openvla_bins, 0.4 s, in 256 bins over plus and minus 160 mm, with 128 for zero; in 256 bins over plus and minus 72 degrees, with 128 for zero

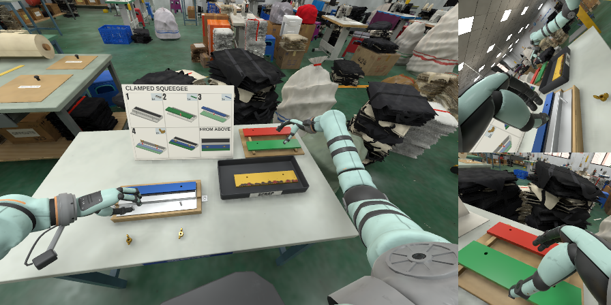R 235 -77 742, -59 60 54, -12 -73 68, 72, tips 13 -3 105, 18 82 105, 3 81 106. L -252 140 438, 29 44 85, -74 66 -9, 14, tips 13 -26 104, 18 -53 105, 4 -53 105. Base. Camera 564, 4 -68 -73

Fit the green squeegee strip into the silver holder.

107 154 150 129 128 128 229 128 128 128 128 128 128 128 128 128 128 128 128 128 128 128 45 128 128 128 128 128 128 128 128 128 128 128 128
